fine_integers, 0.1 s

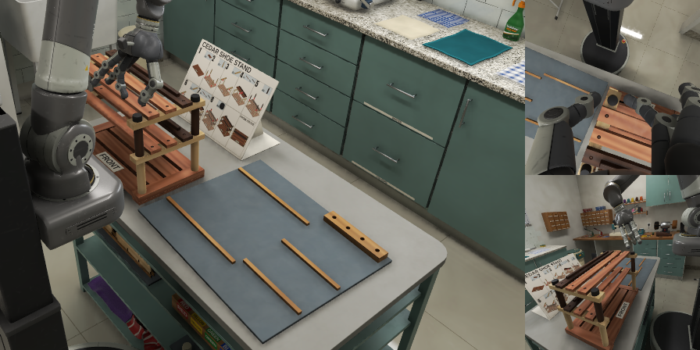R 371 216 376, -35 -11 -93, -31 95 0, 38, tips 0 -32 175, 30 113 166, 0 30 178, -30 116 165. Base. Camera -329 -988 1131, 57 57 -59, 74 -67 8
37061,21648,37583,4282,-27404,817,3833,0,-3189,17532,3034,11296,16574,0,2974,17755,-3034,11571,16474,0,0,0

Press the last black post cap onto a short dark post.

34183,19607,40675,4261,-27353,861,3994,0,-3312,17618,3034,12253,15893,0,3048,17834,-3034,12071,16075,6,2,3
